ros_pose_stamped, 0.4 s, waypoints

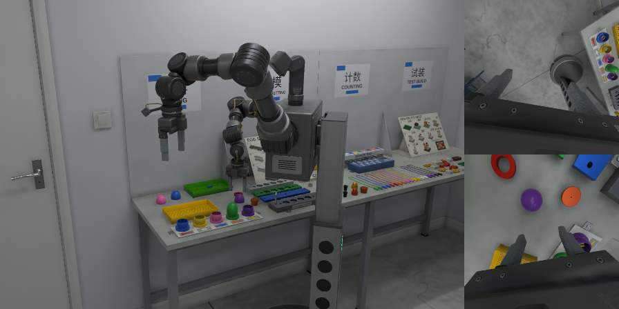R 362 -195 896, 0 1 -100, -100 8 0, 64. L 357 523 1287, 0 0 -100, 0 -100 0, 110. Base. Camera -228 1710 1660, 30 -91 -28, -95 -31 0
right_pose: {position: {x: 0.3622, y: -0.1949, z: 0.8955}, orientation: {x: -0.678, y: 0.735, z: 0.001, w: 0.003}}
right_gripper: {position: 0.0644}
left_pose: {position: {x: 0.3573, y: 0.5230, z: 1.2868}, orientation: {x: 1.000, y: 0.000, z: 0.000, w: 0.001}}
left_gripper: {position: 0.1100}
base: {forward: 0.0000, left: 0.0000, turn_left: 0.000}

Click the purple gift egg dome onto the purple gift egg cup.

right_pose: {position: {x: 0.3702, y: -0.2539, z: 0.8650}, orientation: {x: -0.678, y: 0.735, z: -0.001, w: 0.002}}
left_pose: {position: {x: 0.3574, y: 0.5228, z: 1.2867}, orientation: {x: 1.000, y: 0.000, z: 0.001, w: 0.000}}
base: {forward: 0.0000, left: 0.0000, turn_left: -0.001}
